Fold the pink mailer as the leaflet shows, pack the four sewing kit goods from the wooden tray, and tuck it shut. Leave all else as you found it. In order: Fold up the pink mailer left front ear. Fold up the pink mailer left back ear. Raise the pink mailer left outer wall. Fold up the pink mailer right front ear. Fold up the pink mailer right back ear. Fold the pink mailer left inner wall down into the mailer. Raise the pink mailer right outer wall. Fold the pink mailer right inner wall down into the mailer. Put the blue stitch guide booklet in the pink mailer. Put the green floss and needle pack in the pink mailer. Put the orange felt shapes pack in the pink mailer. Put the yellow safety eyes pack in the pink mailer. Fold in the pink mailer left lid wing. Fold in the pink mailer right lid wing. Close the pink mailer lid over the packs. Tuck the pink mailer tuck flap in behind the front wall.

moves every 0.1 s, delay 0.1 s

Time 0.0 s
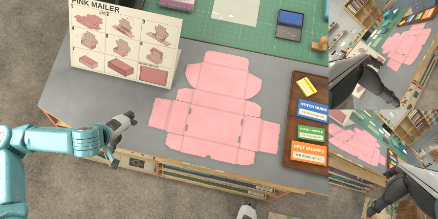C568 R558780271500600500555500583096t515488623i521606624m504606625e576761191 L469765333500600500445500417096t515512623i521394624m504394625e388746320

hold
B503498502
B509493508
B518486515
B528479522
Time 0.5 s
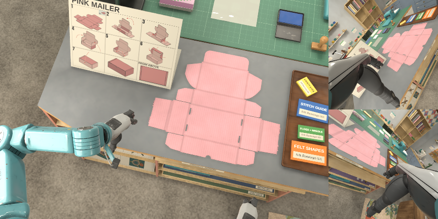C568 R560779275500600500553500585096t515488623i521606624m504606625e581761195 L470765335500600500447500415096t515512623i521394624m504394625e390746320

B536474529
B543469535
B548466539
B551464541
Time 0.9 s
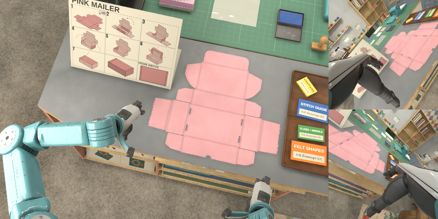C568 R574779293500600500545500590096t515488623i521606624m504606625e603761216 L478765344500600500455500410096t515512623i521394624m504394625e400746321

B553463542
B553462543
B551464542
B547467538
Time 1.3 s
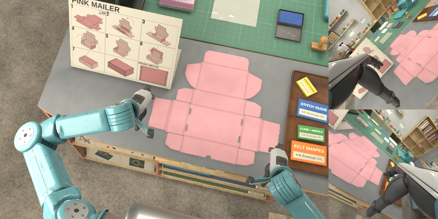C568 R587780316500600500534500594096t515488623i521606624m504606625e621761239 L486765355500600500466500406096t515512623i521394624m504394625e409746323

B542470534
B535474529
B527480523
B518487515
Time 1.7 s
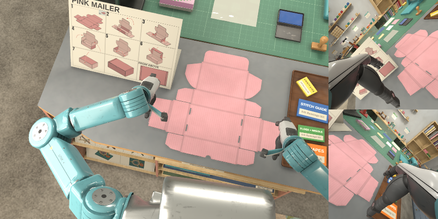C568 R597780338500600500524500597096t515488623i521606624m504606625e641761269 L492765367500600500476500403096t515512623i521394624m504394625e420746327

B509493507
hold
hold
hold
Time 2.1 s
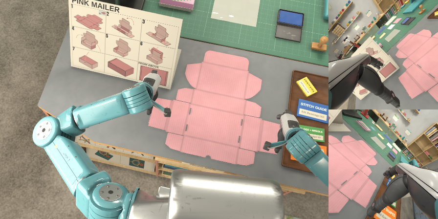C568 R597779340500600500523500597096t515488623i521606624m504606625e643761272 L493765368500600500477500403096t515512623i521394624m504394625e422746327

hold
hold
hold
hold
R492500504501492499500t500503501i500497501m500497500 L499503497500508502500
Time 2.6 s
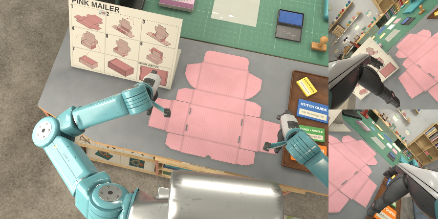C568 R597780340500600500523500597096t515488623i521606624m504606625e643761272 L493765368500600500477500403096t515512623i521394624m504394625e422746327

R484501507501485498500t500508501i500492501m500491500 L498506494500516504500
R480500508502481497500t500512501i500489501m500488500 L498508492500519505500
R480500508502481497500t500512500i500488500m500488500 L498508492500519504500
R481501509502481498500t500503500i500499500m500499500 L498507492500519504500
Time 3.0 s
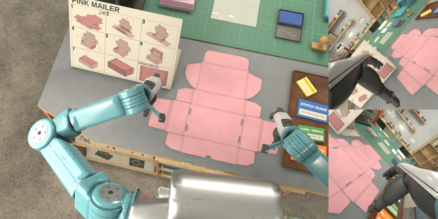C568 R591780343503600503501497600083t515498625i521595626m504596625e641761275 L492767365494600501457498410096t515512623i521394624m504394625e417744324

R481501509502481498500t500513501i500492501m500495500 L498507492501519504500
R480500508502481498500t500503500i500497500 L498508491501519505500
R480500508502481498500t500511500i500494500 L497508491500519505500
R481500509502481498500t500497499i500503499 L498507492500519505500
